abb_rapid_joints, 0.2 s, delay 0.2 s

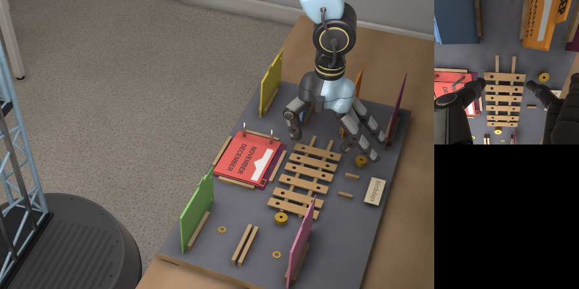R joints -7 76 -1 79 1 25 12, 785 84 74, 1 -1 -100, 99 -10 1, 85, tips 0 -55 176, 30 125 157, 0 53 178, -30 121 160. Torso joints 852. Camera 867 -978 1002, -21 71 -67, 96 28 -1
MoveAbsJ [-7.4,76.0,-1.0,79.2,1.1,24.6,12.0], vmax, fine, tool0;
g_MoveTo 84.7;
Set_thumb [0.0,-55.5,175.6];
Set_index [30.3,124.6,156.9];
Set_middle [0.0,52.5,178.1];
Set_ring [-30.3,121.0,160.3];
Set_torso [851.6];

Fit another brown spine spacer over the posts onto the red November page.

MoveAbsJ [-7.5,76.2,-1.0,79.0,1.2,24.3,12.2], vmax, fine, tool0;
g_MoveTo 84.5;
Set_thumb [0.0,-55.3,175.7];
Set_index [30.3,125.1,156.5];
Set_middle [0.0,53.0,178.2];
Set_ring [-30.3,125.1,156.5];
